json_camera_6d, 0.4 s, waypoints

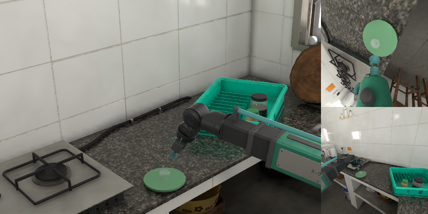R 44 164 1581, -35 71 61, 82 55 -16, 40. Camera 1793, -3 -92 -40
{"arm": {"position": [0.044, 0.164, 1.581], "rotation": [0.448, -0.443, 0.777, 0.822, 0.546, -0.163], "gripper": 0.040}}

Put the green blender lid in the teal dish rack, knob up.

{"arm": {"position": [0.017, 0.194, 1.617], "rotation": [0.434, -0.400, 0.807, 0.898, 0.269, -0.349], "gripper": 0.040}}
